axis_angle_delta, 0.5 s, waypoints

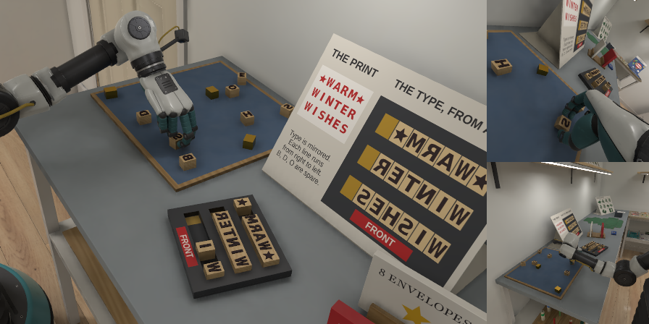R 538 -351 35, 0 0 -100, 7 -100 0, 29, tips 15 25 125, 24 68 126, 6 69 125, -10 41 66, -22 39 60. Base. Camera 47 -1083 635, 55 58 -60, 76 -65 6

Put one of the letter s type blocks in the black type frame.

position: 0.0 0.0 0.0; gripper: 0.4; thumb: 0.0 0.7 0.0; index: 0.0 -0.8 0.0; middle: 0.0 -0.9 0.1; ring: 0.0 0.0 -0.1; little: 0.0 0.0 0.0
base: 0.0 0.0 0.0
